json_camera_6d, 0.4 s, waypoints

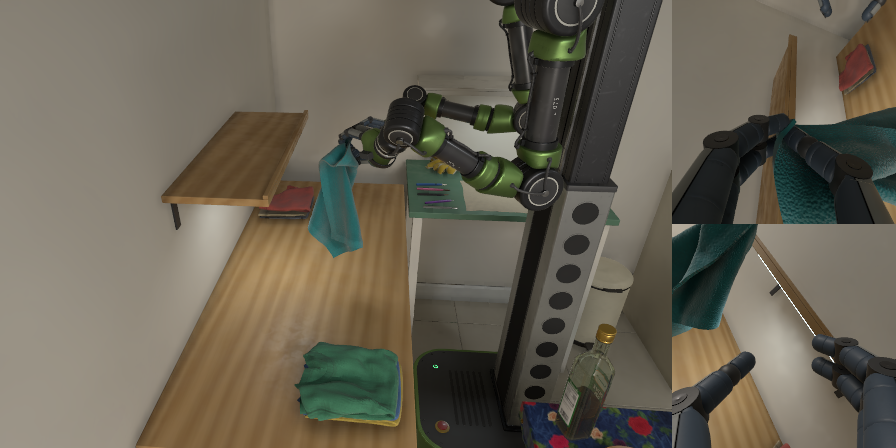R 76 -236 1425, -85 34 -40, -36 -93 -1, 51, tips 0 -35 145, 12 33 147, -12 33 147. L 28 -197 1184, -56 -25 79, 27 84 46, 0, tips 0 7 145, 12 -4 146, -12 -5 147. Base. Camera 891, -1 -86 -51
{"right": {"position": [0.076, -0.236, 1.425], "rotation": [0.379, -0.141, -0.914, -0.363, -0.932, -0.008], "gripper": 0.051, "thumb": [0.000, -0.035, 0.145], "index": [0.012, 0.033, 0.147], "middle": [-0.012, 0.033, 0.147]}, "left": {"position": [0.028, -0.197, 1.184], "rotation": [0.781, -0.475, 0.405, 0.272, 0.843, 0.464], "gripper": 0.000, "thumb": [0.000, 0.007, 0.145], "index": [0.012, -0.004, 0.146], "middle": [-0.012, -0.005, 0.147]}, "base": [0.000, 0.000, 0.000]}

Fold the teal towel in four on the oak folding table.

{"right": {"position": [0.080, -0.183, 1.410], "rotation": [0.318, -0.402, -0.858, -0.393, -0.880, 0.267], "gripper": 0.050, "thumb": [0.000, -0.035, 0.145], "index": [0.012, 0.034, 0.147], "middle": [-0.012, 0.033, 0.147]}, "left": {"position": [0.024, -0.212, 1.184], "rotation": [0.747, -0.484, 0.456, 0.263, 0.845, 0.466], "gripper": 0.000, "thumb": [0.000, -0.018, 0.131], "index": [0.012, 0.014, 0.137], "middle": [-0.012, 0.016, 0.136]}, "base": [0.000, 0.000, 0.000]}
